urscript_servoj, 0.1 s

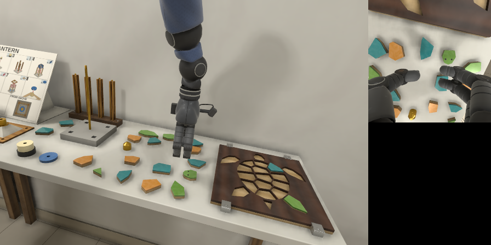R joints -17 133 -34 107 -28 25 -55, 493 -801 60, 1 -1 -100, -98 18 -1, 40, tips 0 -32 158, 15 30 161, -15 30 160. Torso joints 639. Base. Camera -91 -711 409, 91 -13 -39, -9 -99 11
servoj([-0.2926, 2.3148, -0.5931, 1.8641, -0.4864, 0.4376, -0.9538])
rq_move(189)
set_thumb([0.000, -0.032, 0.158])
set_index([0.015, 0.030, 0.161])
set_middle([-0.015, 0.030, 0.160])
set_torso([0.639])
set_base([0.000, 0.000, 0.0000])

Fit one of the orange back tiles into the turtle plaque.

servoj([-0.2827, 2.3330, -0.5371, 1.9681, -0.5089, 0.3862, -0.8707])
rq_move(188)
set_middle([-0.015, 0.031, 0.160])
set_base([0.000, 0.000, 0.0001])
